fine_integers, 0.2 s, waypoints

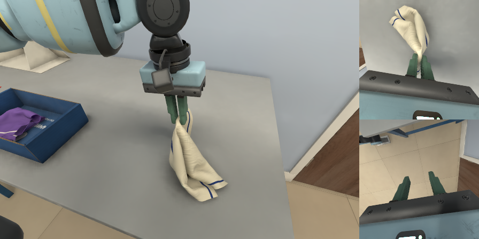R 466 -288 152, 1 0 -100, 100 0 1, 46. L 501 113 136, -1 -11 -99, 0 99 -11, 10. Base. Head 18 42. Camera 239 26 380, 71 23 -67, 31 -95 0
46576,-28849,15190,22218,22121,92,4550,50099,11291,13644,-64,-31305,1723,970,0,0,0,3150,7342

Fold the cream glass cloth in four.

46582,-28866,15157,22217,22121,87,4550,50101,12893,12341,67,-31349,1987,591,0,-5,-1,3166,7343
